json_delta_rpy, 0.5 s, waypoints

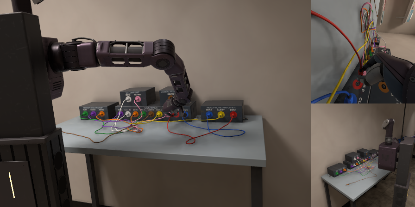R 418 -477 54, 75 -17 -63, 22 98 0, 3, tips 13 28 104, 13 49 105, 6 38 53, -9 35 47, -18 35 43. Base. Camera -843 -541 363, 98 11 -19, 10 -99 -8

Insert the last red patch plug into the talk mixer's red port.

{"arm": {"position": {"x": 4.0, "y": 0.4, "z": -10.0}, "rotation": {"roll": 0.4, "pitch": 0.1, "yaw": -0.2}, "grip": 0.00, "thumb": {"thumb_x": 2.9, "thumb_y": 22.4, "thumb_z": -9.0}, "index": {"index_x": 5.0, "index_y": -22.1, "index_z": -10.1}, "middle": {"middle_x": 0.0, "middle_y": 0.0, "middle_z": -0.1}, "ring": {"ring_x": 0.8, "ring_y": -0.7, "ring_z": 0.3}, "little": {"little_x": 0.6, "little_y": -0.9, "little_z": 0.2}}, "base": {"forward": -0.3, "left": 0.5, "turn_left": 0.0}}
